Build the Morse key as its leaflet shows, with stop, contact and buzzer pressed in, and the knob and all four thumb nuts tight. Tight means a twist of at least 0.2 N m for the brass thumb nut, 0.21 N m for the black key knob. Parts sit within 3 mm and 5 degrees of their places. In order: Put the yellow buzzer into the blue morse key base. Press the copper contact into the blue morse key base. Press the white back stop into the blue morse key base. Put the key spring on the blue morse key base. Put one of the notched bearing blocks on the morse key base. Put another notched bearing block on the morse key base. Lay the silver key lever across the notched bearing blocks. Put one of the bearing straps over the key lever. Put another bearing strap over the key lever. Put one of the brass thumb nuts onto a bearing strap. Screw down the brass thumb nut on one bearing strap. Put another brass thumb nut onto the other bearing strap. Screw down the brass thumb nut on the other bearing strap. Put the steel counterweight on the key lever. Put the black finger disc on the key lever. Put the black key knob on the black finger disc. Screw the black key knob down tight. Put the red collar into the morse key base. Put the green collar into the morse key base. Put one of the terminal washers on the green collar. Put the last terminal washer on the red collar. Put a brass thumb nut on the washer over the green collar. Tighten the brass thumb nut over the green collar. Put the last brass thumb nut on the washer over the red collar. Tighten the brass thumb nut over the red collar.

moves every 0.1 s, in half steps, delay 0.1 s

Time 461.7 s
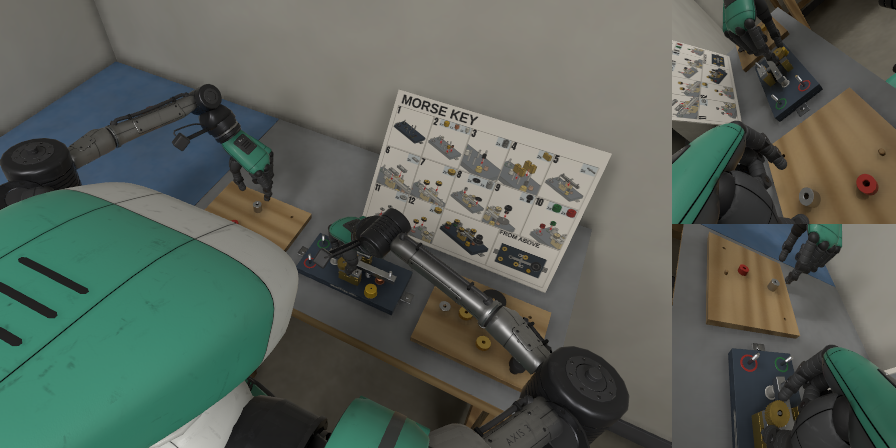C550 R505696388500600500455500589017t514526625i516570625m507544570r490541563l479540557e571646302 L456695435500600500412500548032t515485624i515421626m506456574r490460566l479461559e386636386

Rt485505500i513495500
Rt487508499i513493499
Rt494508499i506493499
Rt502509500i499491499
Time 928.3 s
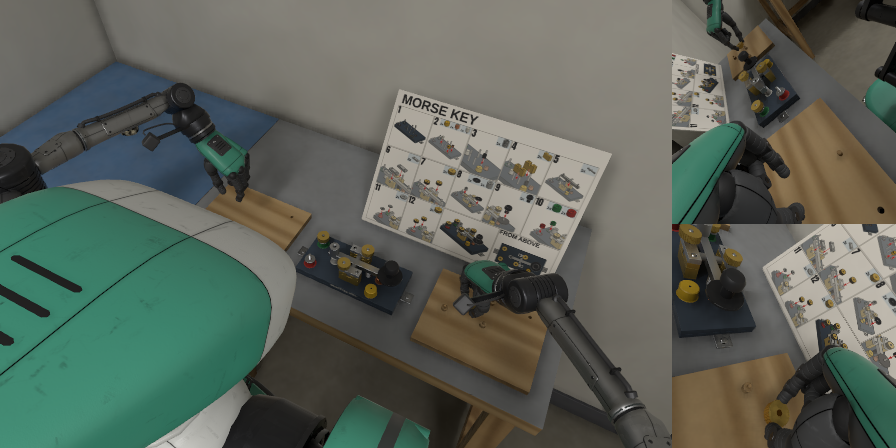C550 R564698366500600500479500598010t515529624i515564625m506545563r490542556l478542550e581631261 L444691430500600500414500550015t515475624i515432626m506457574r490460566l479461559e375634381

R495454503
R487450505500498500500
R471456513500490500500
R456466520500484500500e503486528
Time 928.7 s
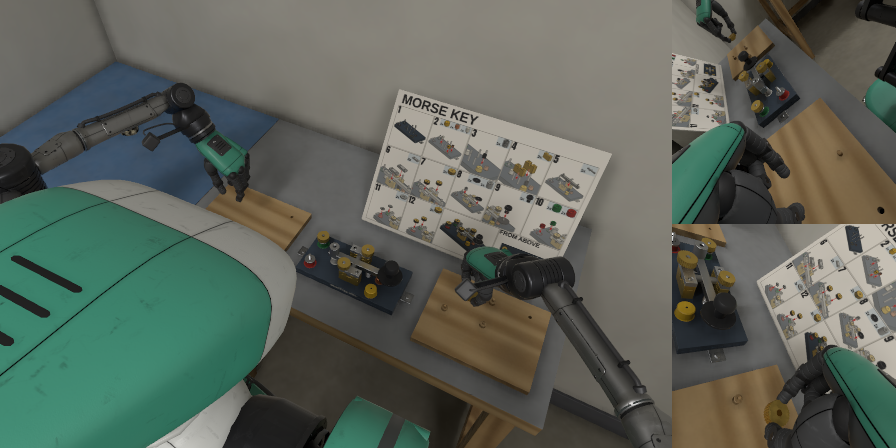C550 R561688367500600500476500597010t515529624i515564625m506545563r490542556l478542550e581630262 L444691430500600500414500550015t515475624i515432626m506457574r490460566l479461559e375634381

R446478526500480500500
R441486530500478500500
R436490528500478500500
R434496525500478500500
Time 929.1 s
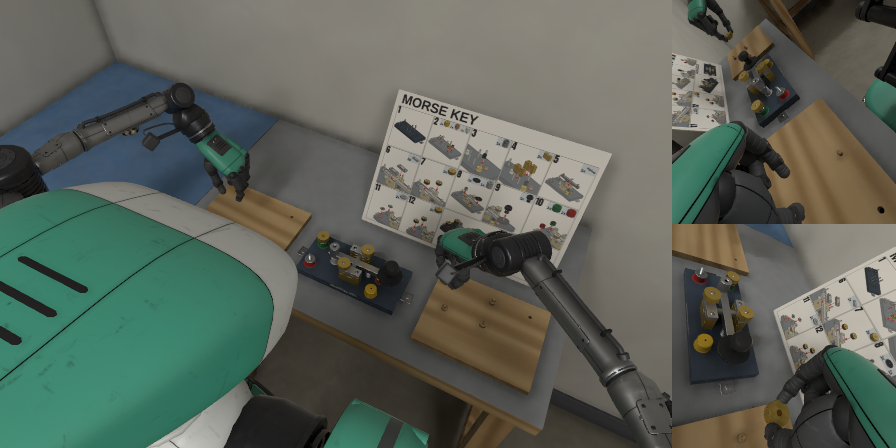C550 R549685373500600500461500592010t515529624i515564625m506545563r490542556l478542550e582628271 L444691430500600500414500550015t515475624i515432626m506457574r490460566l479461559e374635381

R433496523500478500500
R434496525501478502500
R435498527501478502500e491496552
R434500529500478500500
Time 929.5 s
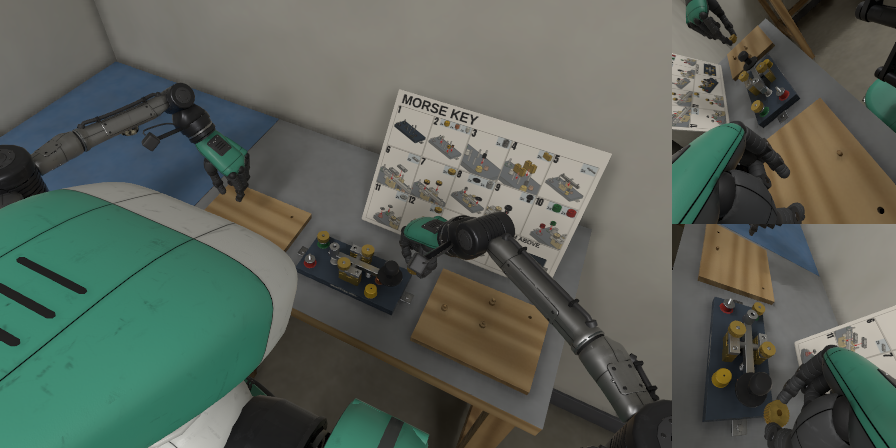C550 R534684379500600500446500584010t515529624i515564625m506545563r490542556l478542550e580628282 L444691430499600500414500550015t515475624i515432626m506457574r490460566l479461559e374635381

R432500530500478500500
R432502526501478502500
R434500525503478501500
R431498524502478499500e478498554
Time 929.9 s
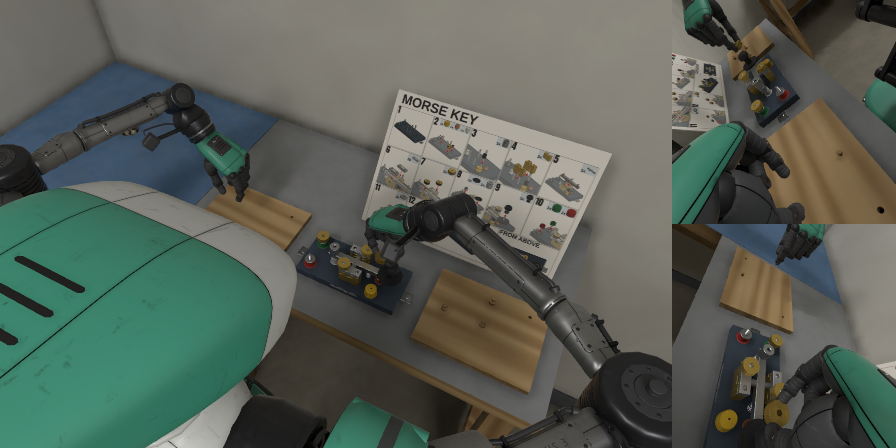C550 R519684385500600500433500574010t515529624i515564625m506545563r490542556l478542550e576629294 L444691430499600500414500550015t515475624i515432626m506457574r490460566l479461559e375635381

R431498524500478500500
R432498526500478500500
R435500527500478500500
R437500526501478502500e467504553
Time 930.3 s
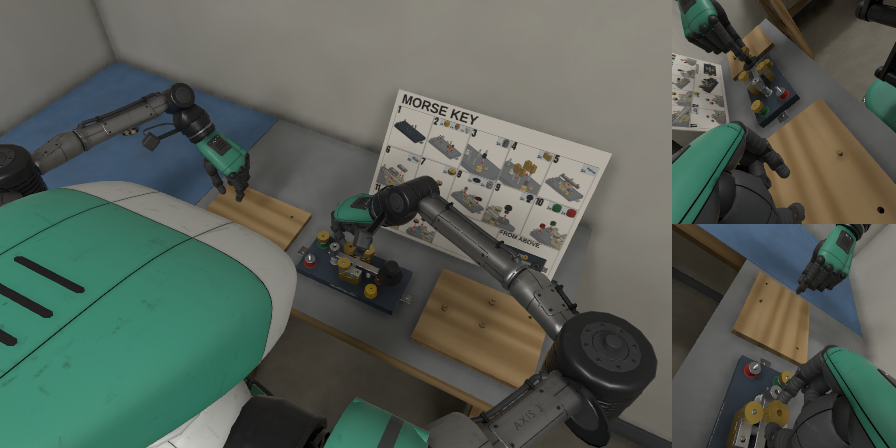C550 R505684390501600499421501562010t515529624i515564625m506545563r490542556l478542550e570629307 L444691430499600500414500550015t515475624i515432626m506457574r490460566l479461559e375635381

R439500525501480502500
R440502524500482500500
R447508520502488499500
R457518517
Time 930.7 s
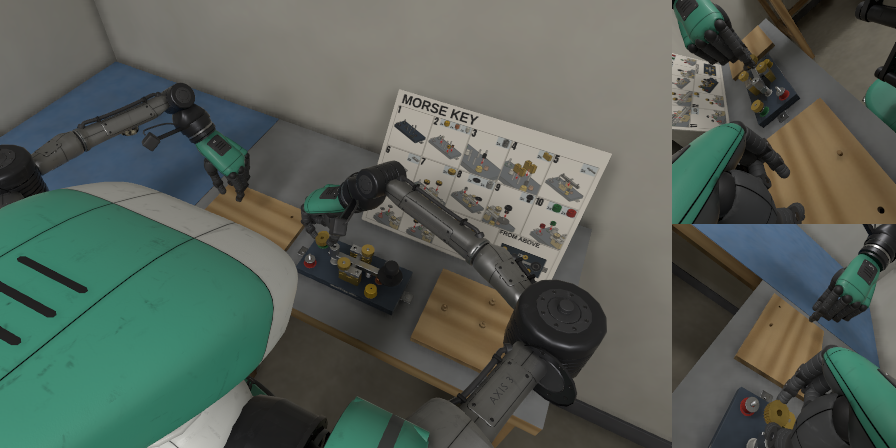C550 R492685395500600500414501551010t515529624i515564625m506545563r490542556l478542550e562631317 L444691430500600500414500550015t515475624i515432626m506457574r490460566l479461559e374635381

R471530510501500502500
R486536503
R497534499
R502530499e498506501
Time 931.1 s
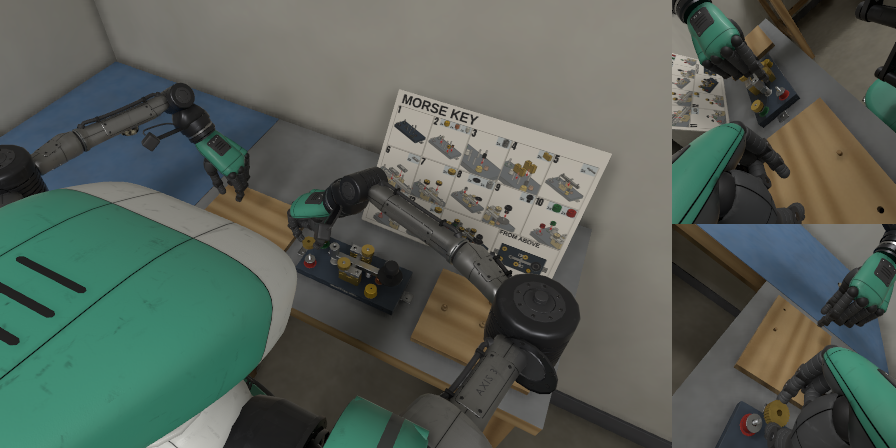C550 R488692397500600500414500551010t515529624i515564625m506545563r490542556l478542550e559635320 L444691430500600500414500550015t515475624i515432626m506457574r490460566l479461559e374635381

R503524501
R501518502
R500514500
R500508500
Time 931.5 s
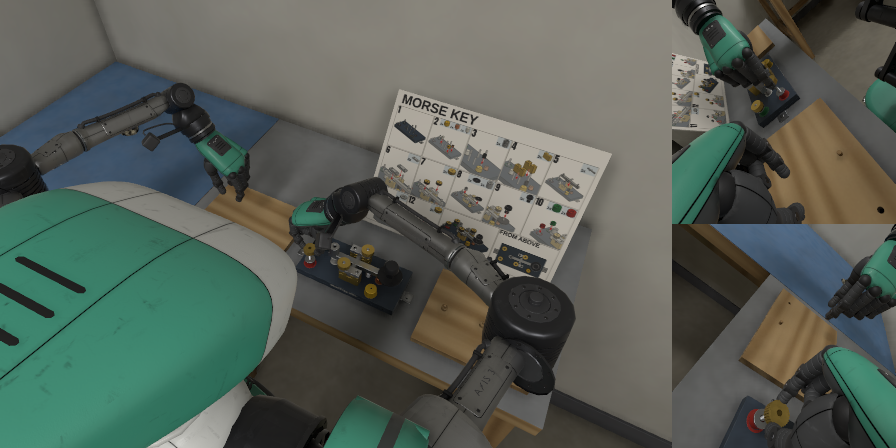C550 R488697397500600500414500551010t515529624i515564625m506545563r490542556l478542550e559636320 L444691430500600500414500550015t515475624i515432626m506457574r490460566l479461559e374635381

hold
hold
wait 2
R497498499
R496500500
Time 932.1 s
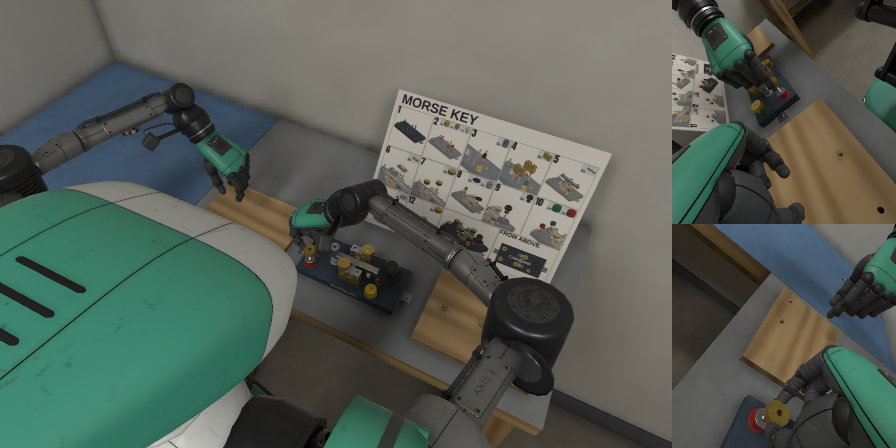C550 R488697397500600500414500551010t515529624i515564625m506545563r490542556l478542550e559636320 L444691430500600500414500550015t515475624i515432626m506457574r490460566l479461559e374635381

R497502499
R500504500
R500504500
hold
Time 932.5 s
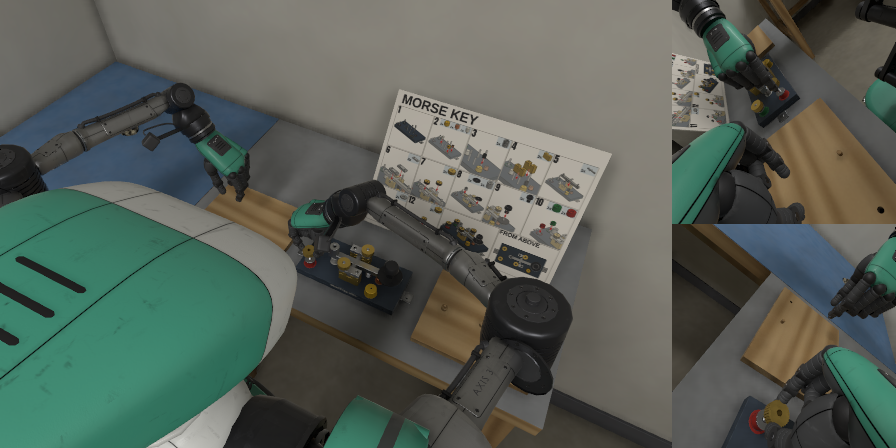C550 R488698397500600500414500551010t515529624i515564625m506545563r490542556l478542550e558636320 L444691430500600500414500550015t515475624i515432626m506457574r490460566l479461559e374635381

R499502498
R499504498
R500504500
R500504500
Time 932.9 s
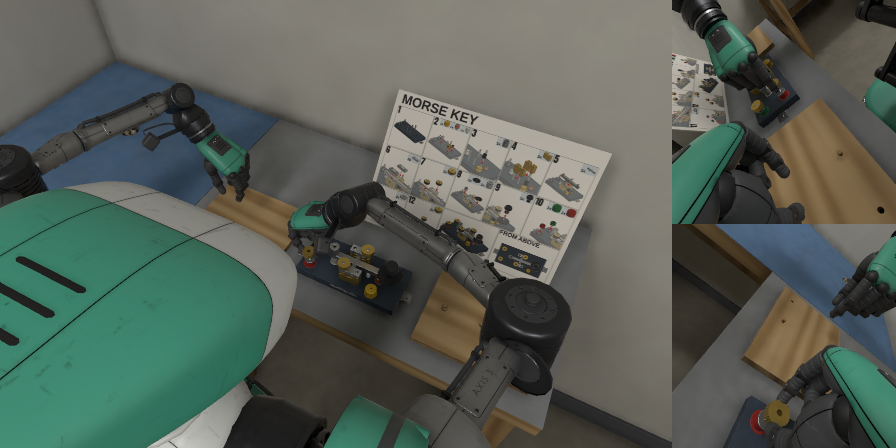C550 R488699397500600500414500551010t515529624i515564625m506545563r490542556l478542550e558637320 L444691430500600500414500550015t515475624i515432626m506457574r490460566l479461559e374635381

R500504500
R500504500
hold
R500502500
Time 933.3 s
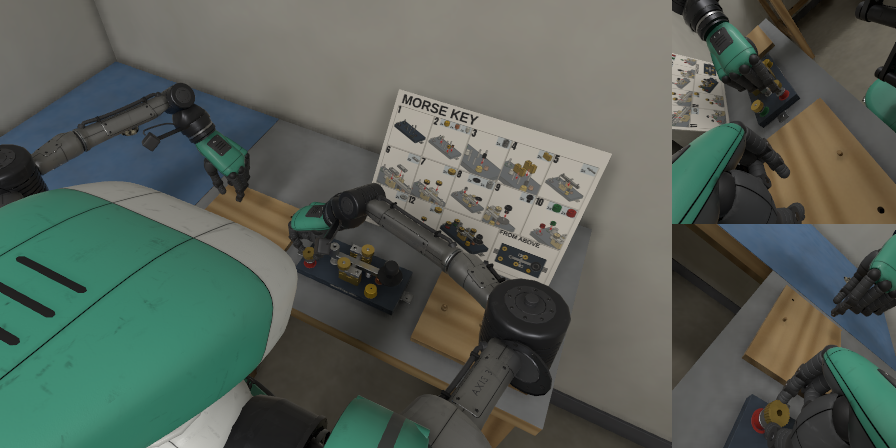C550 R488700397500600500414500551010t515529624i515564625m506545563r490542556l478542550e558637320 L444691430500600500414500550015t515475624i515432626m506457574r490460566l479461559e374635381

R500504500
hold
R499504498
R499504498
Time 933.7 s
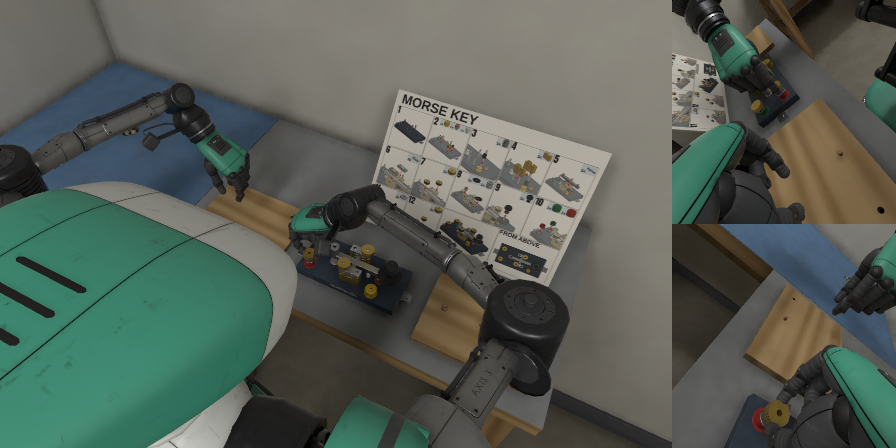C550 R488701397500600500414500551010t515529624i515564625m506545563r490542556l478542550e558638320 L444691430500600500414500550015t515475624i515432626m506457574r490460566l479461559e374635381

R500504500
R500502500
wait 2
Rt501504499i501496499m500500501r500500501l500500501
Rt500496500i500504500m500500502r500499502
Rt498496500i501505500m500500503r500499503l500499502
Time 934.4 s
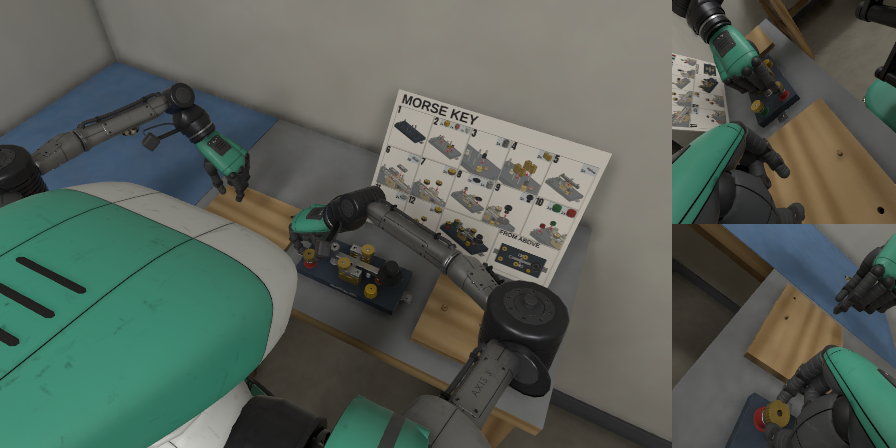C550 R488701397500600500414500551012t515528624i516565625m506545564r490542557l478542551e558638320 L444691430500600500414500550015t515475624i515432626m506457574r490460566l479461559e374635381

Rt493498500i507502500m500500503
R500500500t487502500i512498500r500500502l501499502
Rt486506500i514494500m500500502
Rt491508500i509493500r500500502
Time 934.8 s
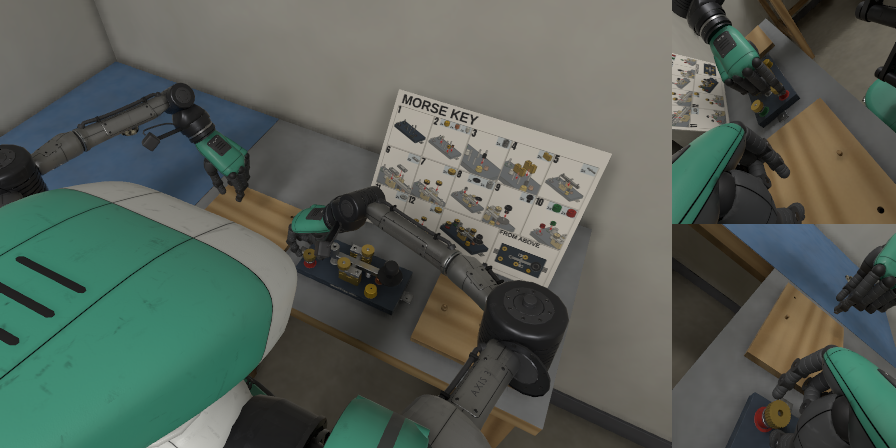C550 R488702397500600500414500551012t503528624i528565625m506545567r490541560l479541553e558638320 L444691430500600500414500550015t515475624i515432626m506457574r490460566l479461559e374635381

Rt499509500i502492499l500500501
Rt505510499i495490498m500500501
Rt508510499i493490498l500500501
Rt509506499i495493498r500500501
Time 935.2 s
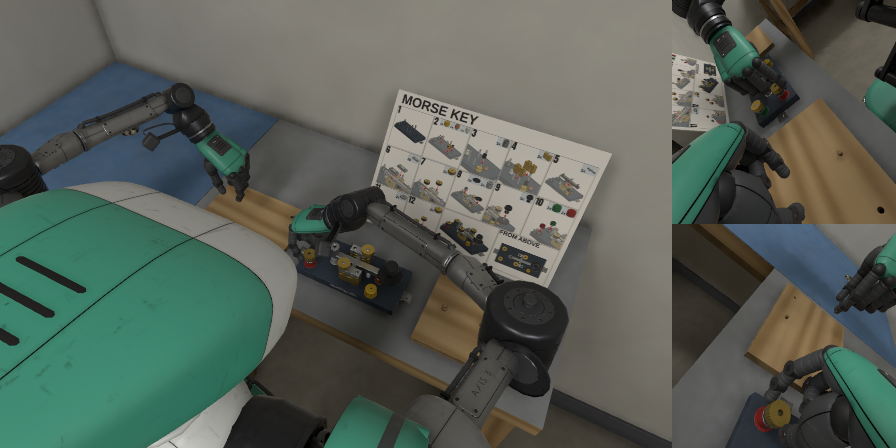C550 R488702397500600500414500551001t501535624i529558625m506544568r490541561l478541555e558638320 L444691430500600500414500550015t515475624i515432626m506457574r490460566l479461559e374635381

Rm500500501
Rt509505499i495494497
Rt510505499i494494497
Rt511506498i493494497
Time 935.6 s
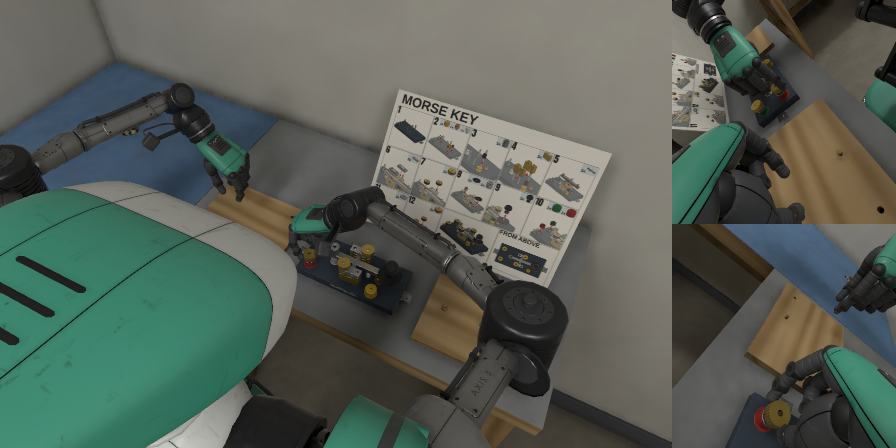C550 R488702397500600500414500551005t504532624i525561625m506544569r491541562l478541555e558638320 L444691430500600500414500550015t515475624i515432626m506457574r490460566l479461559e374635381

Rt512507498i493493497
Rt512508497i494492497
Rt511509497i496491497
Rl500500501
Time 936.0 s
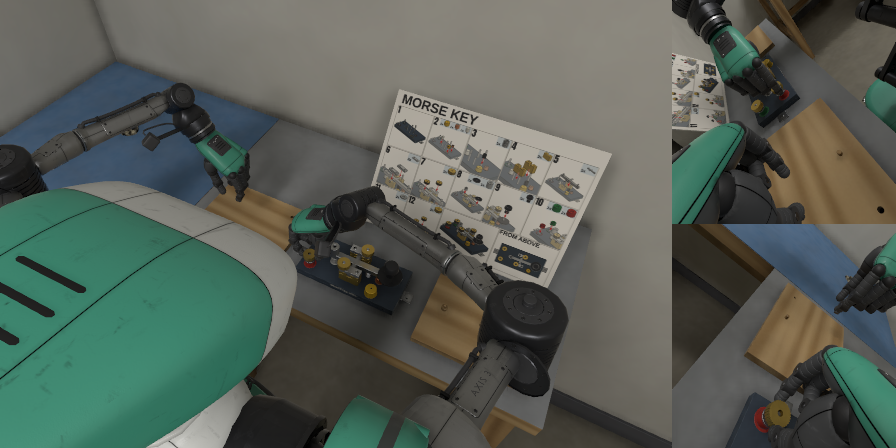C550 R488702397500600500414500551010t513529624i517564625m506544569r491541562l478541555e558638320 L444691430500600500414500550015t515475624i515432626m506457574r490460566l479461559e374635381

Rt503500500i498501500
Rt502496500i499504500
Rt501496500i499504500
Rt496497500i503503500
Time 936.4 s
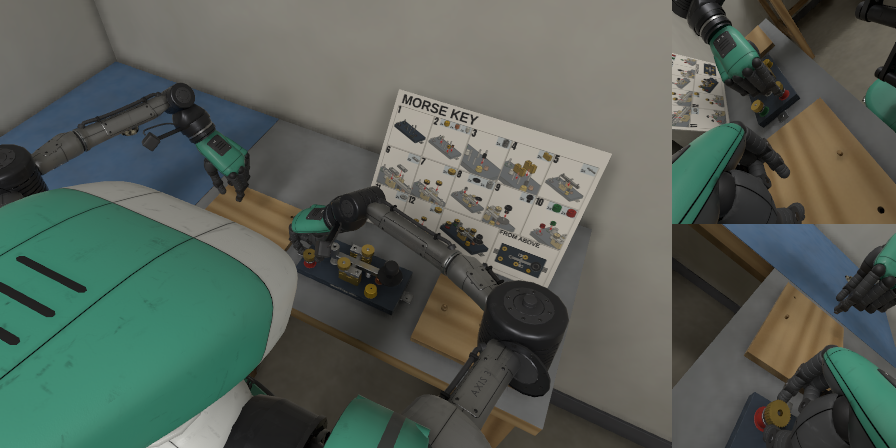C550 R488702397500600500414500551015t516526624i515567625m506545569r490541562l478541556e558638320 L444691430500600500414500550015t515475624i515432626m506457574r490460566l479461559e374635381

R500500500t489501500i510499500
Rt484505500i514495500m500500501
Rt487508500i513493500
Rt494509499i505492499
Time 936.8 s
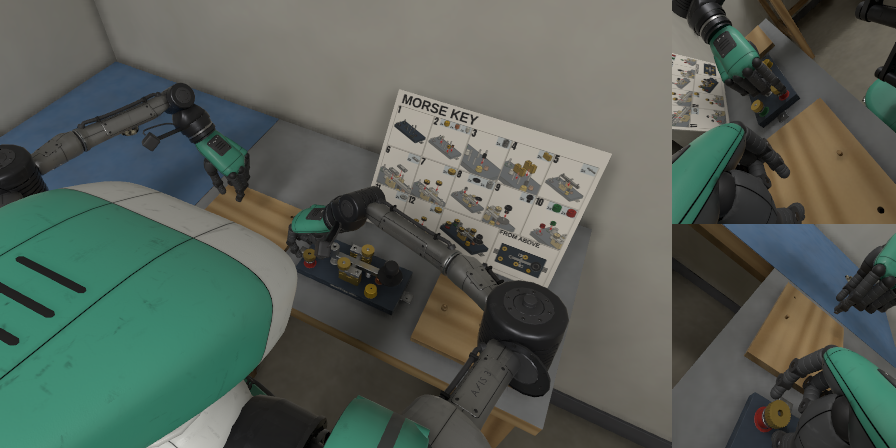C550 R488702397500600500414500551010t501529624i530564626m506544570r490541562l478541556e558638320 L444691430500600500414500550015t515475624i515432626m506457574r490460566l479461559e374635381

Rt503510499i498491498
Rt508510499i494490498
Rt509506500
Rt509506500
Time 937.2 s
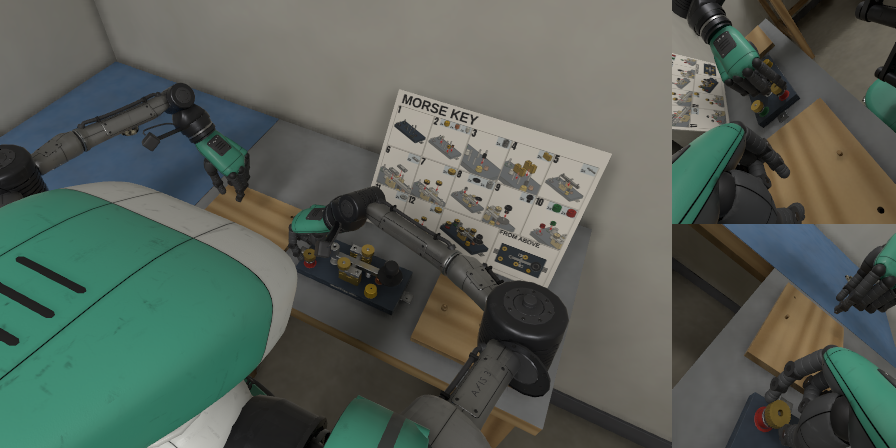C550 R488702397500600500414500551002t501535624i529558625m506545570r490541562l478541556e558638320 L444691430500600500414500550015t515475624i515432626m506457574r490460566l479461559e374635381

Rt509505499i495494497
Rt510505499i494494497
Rt511505498i493494497
Rt512506498i493494497
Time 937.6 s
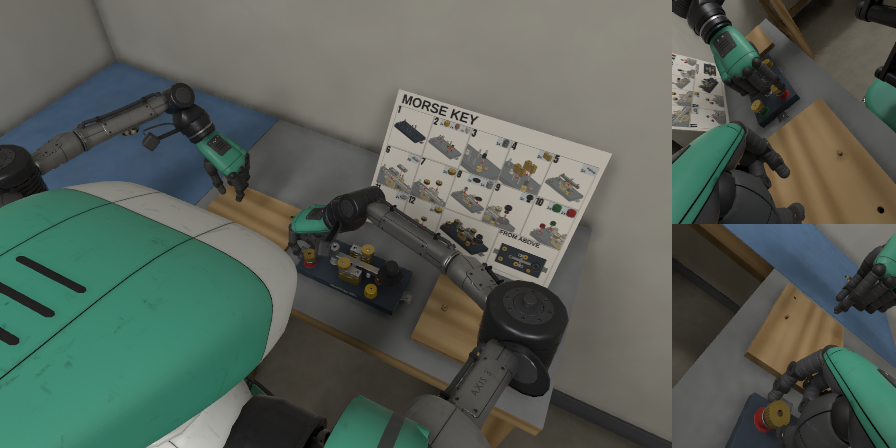C550 R488702397500600500414500551006t505532624i524561625m506545570r490541562l478541556e558638320 L444691430500600500414500550015t515475624i515432626m506457574r490460566l479461559e374635381

Rt512508498i494493497
Rt511509497i495491497
Rt509510497i497491497
Rt505500500i498500500
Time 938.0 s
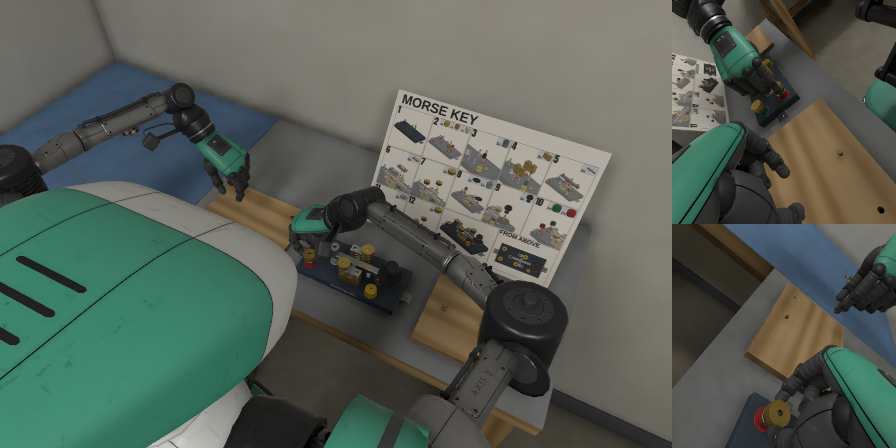C550 R488702397500600500414500551010t514529624i516564625m506545570r490541562l478541556e558638320 L444691430500600500414500550015t515475624i515432626m506457574r490460566l479461559e374635381

Rt503498500i499503500
Rt502496500i499505500
Rt499497500i501503500
Rt491499500i507501500
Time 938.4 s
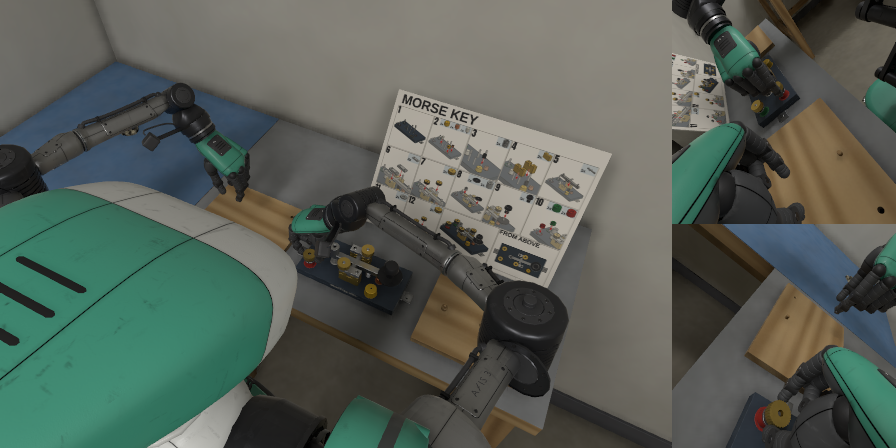C550 R488702397500600500414500551016t516525624i515568625m507545570r490541562l478541556e558638320 L444691430500600500414500550015t515475624i515432626m506457574r490460566l479461559e374635381

Rt485504500i513496500
Rt485507500i514493500
Rt491508499i508492499
Rt500509499i501492499
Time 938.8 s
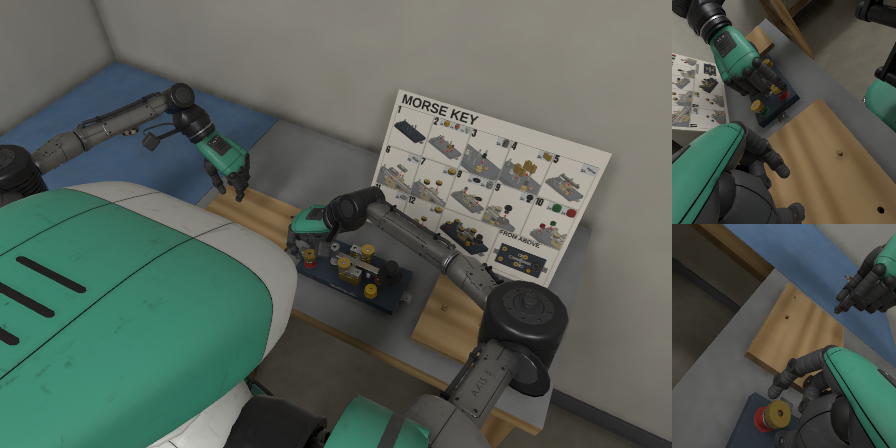C550 R488702397500600500414500551007t499531624i531562625m506545570r490541562l478541556e558638320 L444691430500600500414500550015t515475624i515432626m506457574r490460566l479461559e374635381

Rt506510499i495490498
Rt508510499i494490498
Rt509506500i495493498
Ri495494497
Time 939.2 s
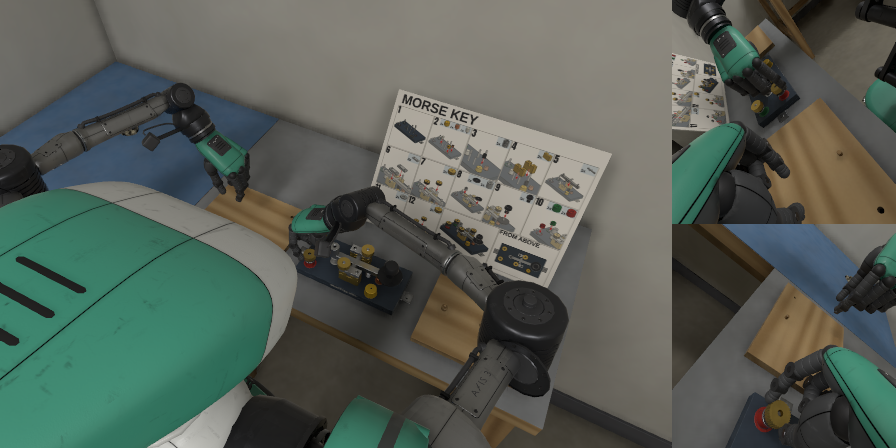C550 R488702397500600500414500551002t501534624i528558626m506545570r490541562l478541556e558638320 L444691430500600500414500550015t515475624i515432626m506457574r490460566l479461559e374635381

Rt510505499i495494497
Rt511506498i494494497
Rt512506498i494494497
Rt512507498i493493497
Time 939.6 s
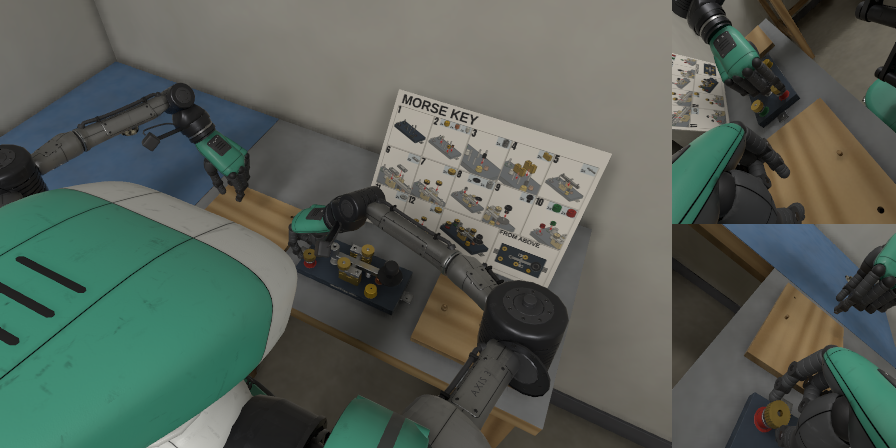C550 R488702397500600500414500551007t506531624i523562625m506545570r490541562l478541556e558638320 L444691430500600500414500550015t515475624i515432626m506457574r490460566l479461559e374635381

Rt511508497i494492497
Rt510510497i496491497
hold
Rt503499500i498502500
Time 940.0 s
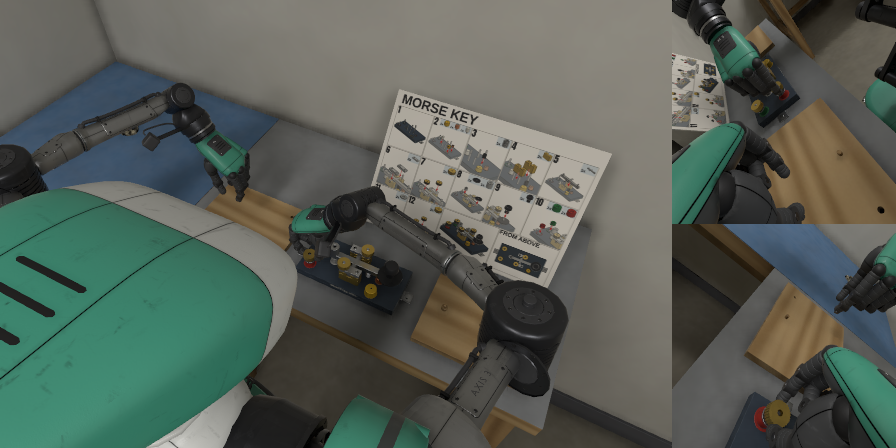C550 R488702397500600500414500551010t515529624i516564625m506545570r490541562l478541556e558638320 L444691430500600500414500550015t515475624i515432626m506457574r490460566l479461559e374635381

Rt502496500i499505500
Rt500496500
Rt495498500i505502500
R500500500t488502500i512498500
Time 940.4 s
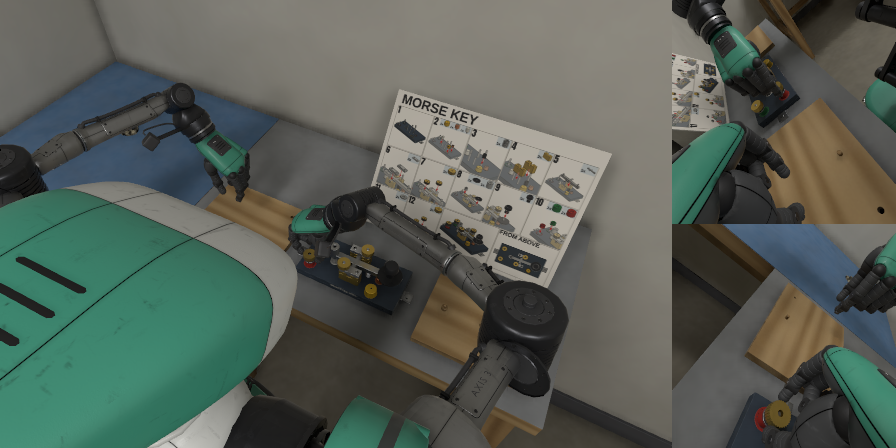C550 R488702397500600500414500551016t515525624i516568625m507545570r490541562l478541556e558638320 L444691430500600500414500550015t515475624i515432626m506457574r490460566l479461559e374635381

Rt485506500i515494500
Rt488508500i511492500
Rt496508499i504492499
Rt504510499i497491498
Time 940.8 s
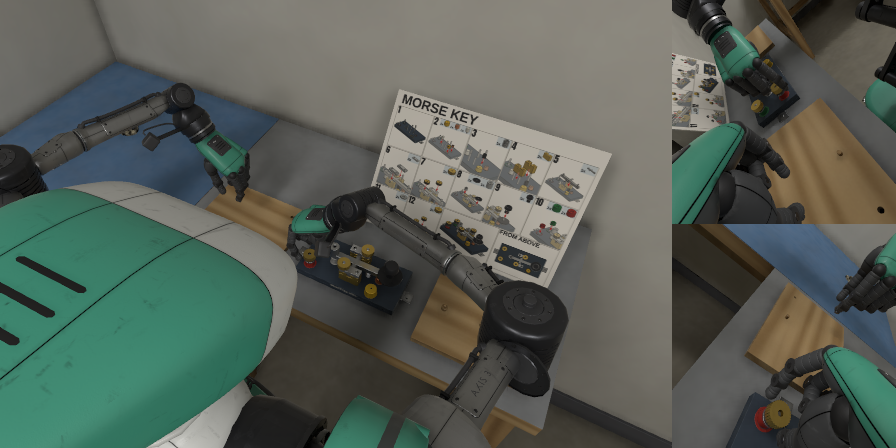C550 R488702397500600500414500551005t500532624i531560625m506545570r490541562l478541556e558638320 L444691430500600500414500550015t515475624i515432626m506457574r490460566l479461559e374635381

Rt508510499i494490498
Rt509506500
Ri495494498
Rt510506499i495495497
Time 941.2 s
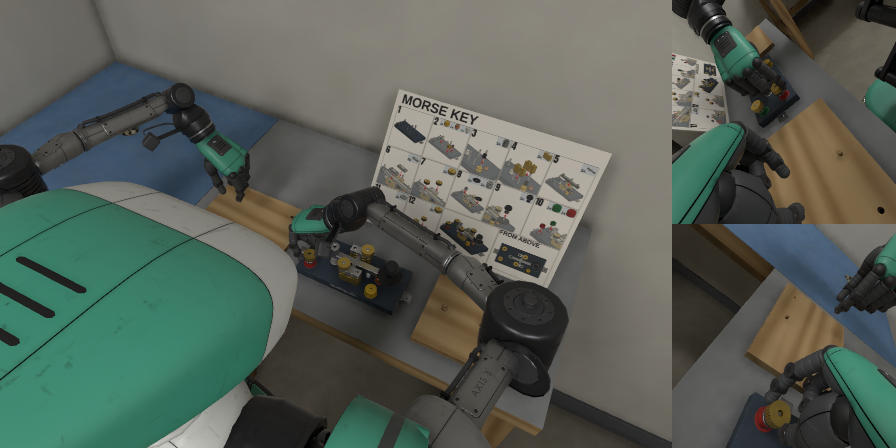C550 R488702397500600500414500551002t502534624i528558625m506545570r490541562l478541556e558638320 L444691430500600500414500550015t515475624i515432626m506457574r490460566l479461559e374635381

Rt510506498i494495497
Rt511507498i494494497
Rt511507497i493494497
Rt511508497i493493497
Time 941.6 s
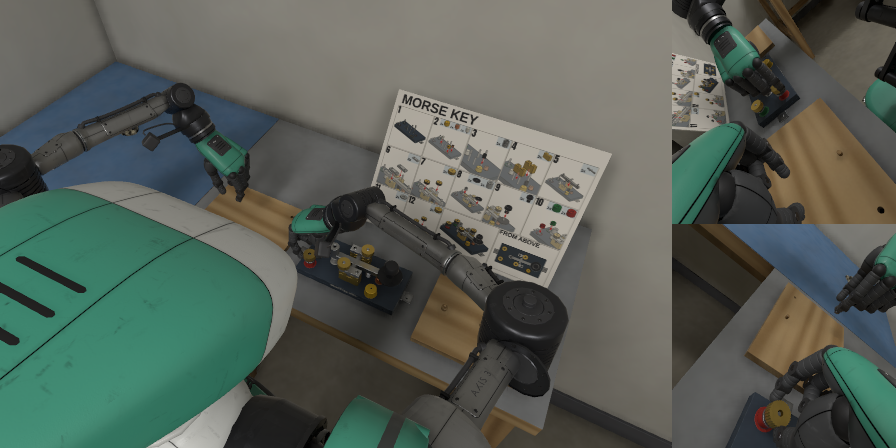C550 R488702397500600500414500551008t508530624i522562625m506545570r490541562l478541556e558638320 L444691430500600500414500550015t515475624i515432626m506457574r490460566l479461559e374635381

Rt510510497
Rt508511497
Rt504500500i498501500
Rt502497500i498504500
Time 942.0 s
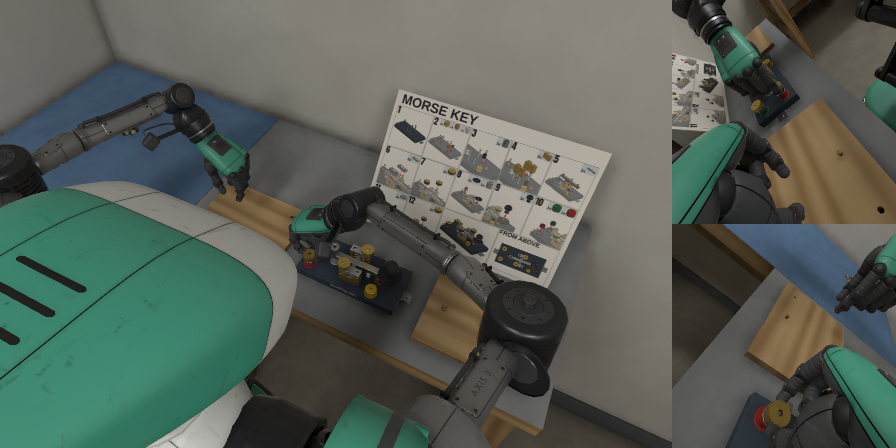C550 R488702397500600500414500551011t515528624i516564625m506545570r490541562l478541556e558638320 L444691430500600500414500550015t515475624i515432626m506457574r490460566l479461559e374635381

Rt502496500i499505500
Rt497497500i502503500
Rt491500500i509500500
Rt485505500i514495500
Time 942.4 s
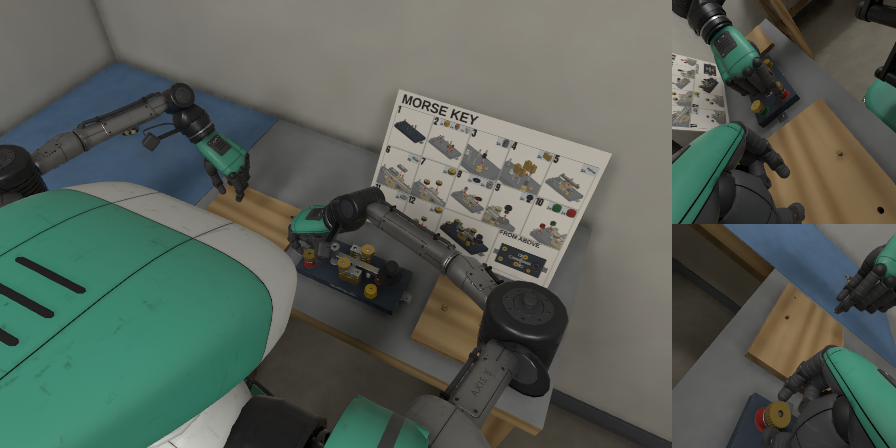C550 R488702397500600500414500551017t512525624i519568625m506545570r490541562l478541556e558638320 L444691430500600500414500550015t515475624i515432626m506457574r490460566l479461559e374635381

Rt486508500i514493500
Rt493508500i507492500
Rt501509499i499491499
Rt507510499i494490498
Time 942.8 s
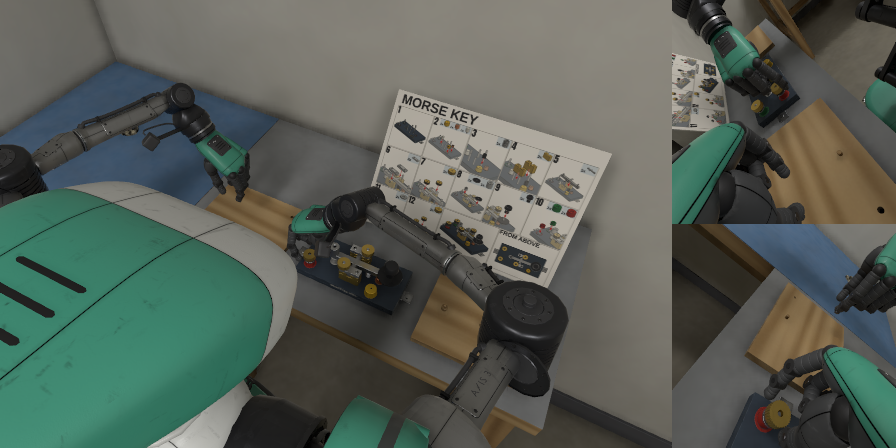C550 R488702397500600500414500551003t500533624i531559625m506545570r490541562l478541556e558638320 L444691430500600500414500550015t515475624i515432626m506457574r490460566l479461559e374635381

Rt508510498i494491497
Rt509506500i495494498
Rt509505499
Rt510505499i494494497
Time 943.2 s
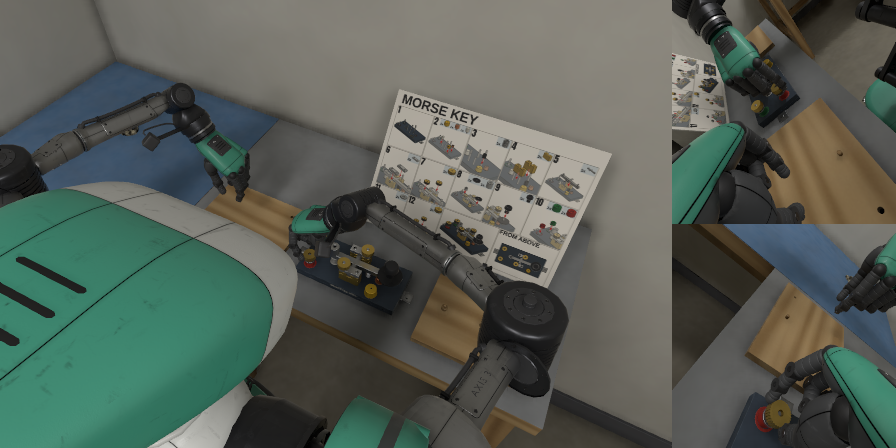C550 R488702397500600500414500551003t502533624i528559625m506545570r490541562l478541556e558638320 L444691430500600500414500550015t515475624i515432626m506457574r490460566l479461559e374635381

Rt511506498i494494497
Rt511507498i493494497
Rt511508497i494493497
Rt510509497i494492497
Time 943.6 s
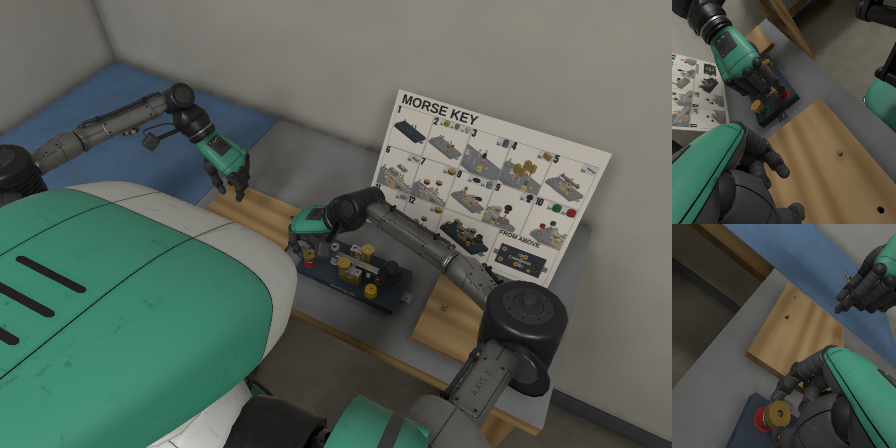C550 R488702397500600500414500551009t510529624i520563625m506545570r490541562l478541556e558638320 L444691430500600500414500550015t515475624i515432626m506457574r490460566l479461559e374635381

Rt509510497
Rt507511497
Rt503499500i499503500
Rt502496500i499505500
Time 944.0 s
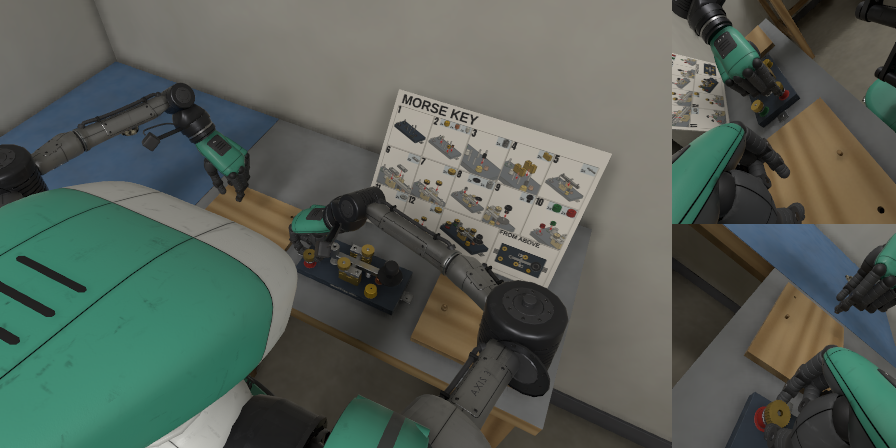C550 R488702397500600500414500551011t516528624i515564625m507545570r490541562l478541556e558638320 L444691430500600500414500550015t515475624i515432626m506457574r490460566l479461559e374635381

Rt499496500i500504500
Rt493498500i506502500
Rt486503500i512498500
Rt485507500i515494500
